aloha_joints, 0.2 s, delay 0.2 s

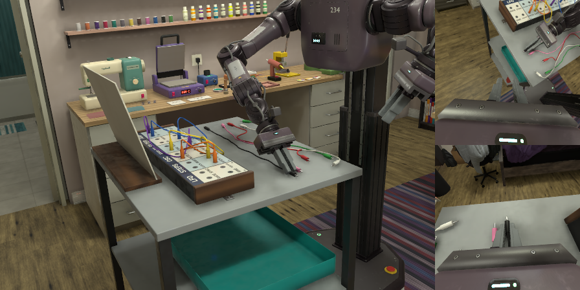R joints 63 13 -88 74 -34 -1 -122, 513 179 17, 12 73 -67, 99 -17 -1, 10. L joints 66 96 -59 101 -71 28 -120, 450 428 207, 32 -45 -83, -70 -71 11, 22. Torso joints 786. Base. Camera 1323 942 491, -56 -76 -33, -79 61 -6
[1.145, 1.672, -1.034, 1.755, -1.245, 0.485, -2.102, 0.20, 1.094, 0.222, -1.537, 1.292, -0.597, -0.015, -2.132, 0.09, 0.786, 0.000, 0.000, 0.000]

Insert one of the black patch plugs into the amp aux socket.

[1.145, 1.673, -1.035, 1.758, -1.245, 0.484, -2.100, 0.20, 1.117, 0.294, -1.477, 1.418, -0.672, -0.073, -1.992, 0.00, 0.786, 0.000, 0.000, 0.000]
